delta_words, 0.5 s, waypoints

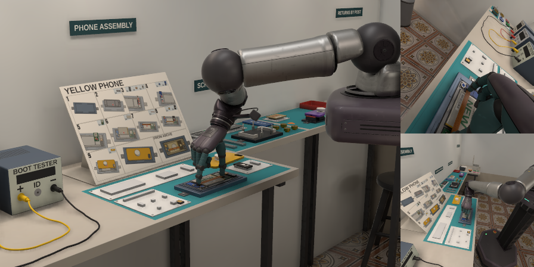R 26 494 1523, 0 100 0, -69 0 -72, 56, tips 15 -1 124, 15 95 126, 6 44 74, -10 40 66, -21 39 59. Camera 525, 0 24 97, 100 0 0

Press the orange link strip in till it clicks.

R right 1 down 12 close 1t500501500i500499500m500500500r500500500l500501499
